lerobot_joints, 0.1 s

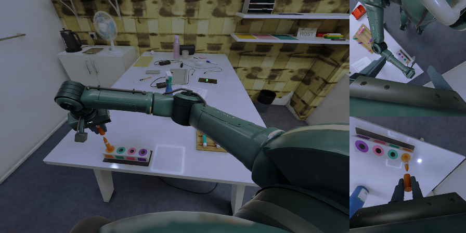R joints 75 2 -73 72 51 -94 69, 564 29 170, 34 -5 -94, 11 99 -1, 18. L joints 156 0 -99 58 -26 115 -112, 287 -31 613, 0 0 -100, 0 100 0, 110. Torso joints 379. Base. Head -30 41. Camera 103 -42 555, 66 -37 -65, -49 -87 0
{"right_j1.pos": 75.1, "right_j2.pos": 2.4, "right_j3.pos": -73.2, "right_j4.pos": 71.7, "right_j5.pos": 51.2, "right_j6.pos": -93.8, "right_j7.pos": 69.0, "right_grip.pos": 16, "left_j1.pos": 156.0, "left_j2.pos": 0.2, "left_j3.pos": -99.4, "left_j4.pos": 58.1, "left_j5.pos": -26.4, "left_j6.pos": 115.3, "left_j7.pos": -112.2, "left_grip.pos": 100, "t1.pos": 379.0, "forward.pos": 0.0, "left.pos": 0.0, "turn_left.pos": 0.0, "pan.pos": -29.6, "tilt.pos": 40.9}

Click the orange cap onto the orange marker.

{"right_j1.pos": 74.8, "right_j2.pos": 2.8, "right_j3.pos": -75.3, "right_j4.pos": 71.6, "right_j5.pos": 52.0, "right_j6.pos": -91.6, "right_j7.pos": 70.1, "right_grip.pos": 0, "left_j1.pos": 156.0, "left_j2.pos": 0.1, "left_j3.pos": -99.4, "left_j4.pos": 57.9, "left_j5.pos": -26.4, "left_j6.pos": 115.4, "left_j7.pos": -112.2, "left_grip.pos": 100, "t1.pos": 378.7, "forward.pos": 0.0, "left.pos": 0.0, "turn_left.pos": 0.0, "pan.pos": -29.6, "tilt.pos": 40.9}
